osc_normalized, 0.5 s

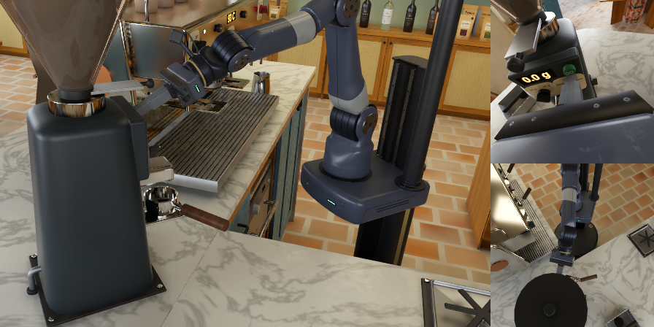R 732 104 334, 89 1 -45, 1 -100 0, 0. Camera 1016 1001 679, -46 -77 -44, -87 49 5

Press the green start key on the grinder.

[0.085, 0.005, 0.011, 0.000, 0.000, 0.000, 1.00]
